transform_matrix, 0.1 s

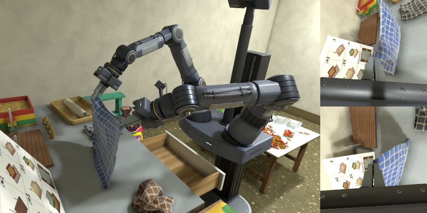R 673 -182 1040, 65 0 -76, -76 -2 -65, 2. L 672 87 1043, 46 -70 -54, -76 0 -65, 2. Base. Camera 997 675 1390, -57 -72 -39, -80 59 7
right matrix: 0.018 -0.761 0.648 0.673 -1.000 -0.021 0.003 -0.182 0.011 -0.648 -0.762 1.040; gripper: 0.002
left matrix: -0.459 -0.758 0.463 0.672 -0.710 -0.001 -0.705 0.087 0.535 -0.652 -0.538 1.043; gripper: 0.002
base: 0.000 0.000 0.000

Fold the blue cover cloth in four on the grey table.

right matrix: 0.019 -0.753 0.657 0.699 -1.000 -0.021 0.005 -0.181 0.010 -0.657 -0.754 1.066; gripper: 0.000
left matrix: -0.461 -0.754 0.468 0.698 -0.709 -0.004 -0.705 0.087 0.534 -0.657 -0.532 1.068; gripper: 0.000
